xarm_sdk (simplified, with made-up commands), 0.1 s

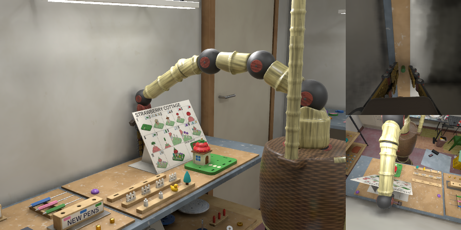R 792 240 40, 0 0 -100, -98 -21 0, 31. Base. Camera -771 1320 645, 76 -61 -21, -63 -78 -1
arm.set_servo_cartesian([792.1, 239.7, 40.3, 179.8, -0.2, -77.8])
arm.set_gripper_position(201)
base.move(0.0, 0.0, 0.0)

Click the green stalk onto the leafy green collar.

arm.set_servo_cartesian([792.3, 239.8, 37.3, 180.0, -0.2, -77.8])
arm.set_gripper_position(2)
